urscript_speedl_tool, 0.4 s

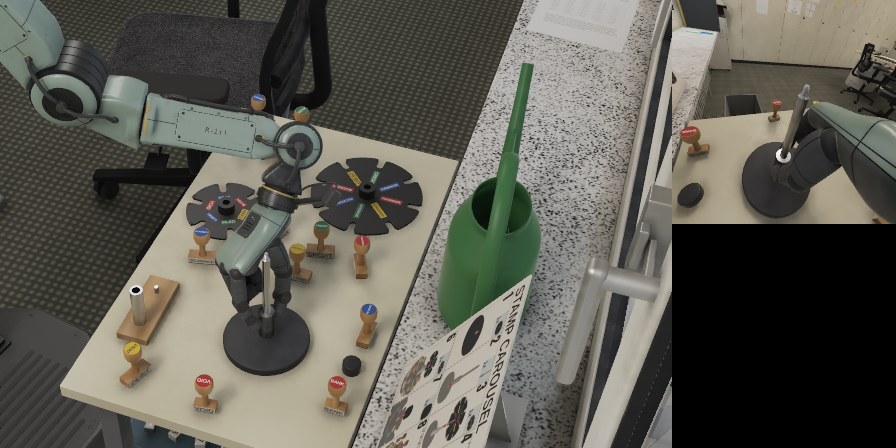R -53 1238 1062, 23 92 -33, -83 1 -55, 11, tips 19 35 148, 21 78 150, 8 54 76, -13 52 68. Camera 2032, 3 70 71, 100 -4 0

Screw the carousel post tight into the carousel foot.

speedl(in_tool([0.000, 0.004, 0.000, 0.45, 0.01, -1.06]), a=5)
rq_move(223)
set_thumb([0.000, -0.006, 0.000])
set_index([0.000, 0.007, 0.000])
set_middle([0.000, 0.000, 0.000])
set_ring([0.000, 0.000, 0.000])
